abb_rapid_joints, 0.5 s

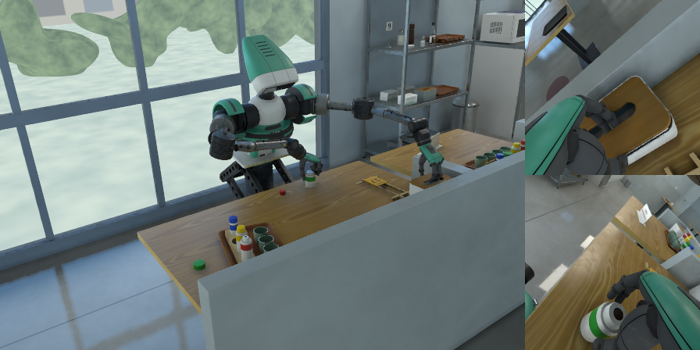R joints 103 37 -105 131 74 -37 9, 313 69 55, 0 8 -100, 1 100 8, 58, tips 16 11 125, 23 83 126, 7 84 125, -10 40 66, -21 39 59. L joints 100 41 -86 48 83 -60 7, 728 359 101, -11 1 -99, -99 2 11, 36, tips 15 -22 124, 24 -73 125, 7 -73 125, -11 -43 56, -22 -42 51. Torso joints 162. Base. Camera 1890 -1165 913, -78 48 -39, 54 84 -6
T_ROB_R: MoveAbsJ [102.7,37.0,-104.9,130.9,73.6,-37.3,8.7], vmax, fine, tool0;
T_ROB_R: g_MoveTo 57.6;
T_ROB_R: Set_thumb [15.7,10.6,124.9];
T_ROB_R: Set_index [23.5,82.7,125.7];
T_ROB_R: Set_middle [6.8,83.6,125.2];
T_ROB_R: Set_ring [-9.8,40.3,65.9];
T_ROB_R: Set_little [-21.4,39.3,59.5];
T_ROB_L: MoveAbsJ [100.2,40.7,-85.9,48.5,82.7,-59.5,7.5], vmax, fine, tool0;
T_ROB_L: g_MoveTo 36.1;
T_ROB_L: Set_thumb [15.2,-21.9,123.9];
T_ROB_L: Set_index [24.0,-72.9,125.2];
T_ROB_L: Set_middle [6.6,-73.0,124.9];
T_ROB_L: Set_ring [-10.5,-42.5,55.6];
T_ROB_L: Set_little [-21.9,-41.6,51.0];
Set_torso [161.9];
Set_base [0.0,0.0,0.0];

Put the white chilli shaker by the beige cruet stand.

T_ROB_R: g_MoveTo 41.6;
T_ROB_R: Set_thumb [15.1,18.2,124.2];
T_ROB_R: Set_index [23.4,75.5,124.9];
T_ROB_R: Set_middle [6.8,74.4,125.2];
T_ROB_R: Set_little [-20.8,39.4,59.0];
T_ROB_L: g_MoveTo 40.3;
T_ROB_L: Set_thumb [15.0,-19.4,124.3];
T_ROB_L: Set_index [24.1,-75.5,125.3];
T_ROB_L: Set_middle [6.7,-75.6,125.2];
T_ROB_L: Set_ring [-10.8,-42.8,55.3];
T_ROB_L: Set_little [-20.9,-40.8,51.7];
Set_base [0.1,0.0,0.0];
